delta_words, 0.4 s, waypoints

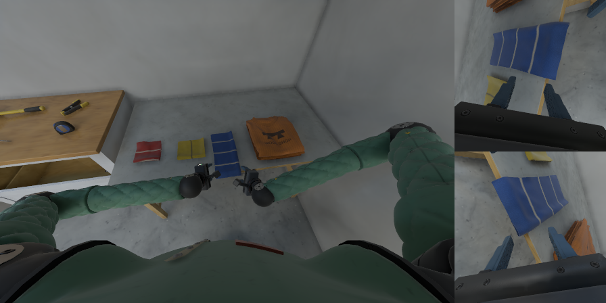R 78 687 371, -28 60 75, 9 -76 65, 64. L -84 670 381, 25 67 69, 13 69 -71, 52. Base. Head 0 53. Camera 1555, 0 80 60, 100 0 0

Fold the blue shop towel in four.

R left 1 down 22 near 5 tipaway 11 ccw 9 tipright 4 close 1 L right 31 down 27 near 26 tipaway 8 ccw 3 tipleft 5 open 6 B500500500 E500500
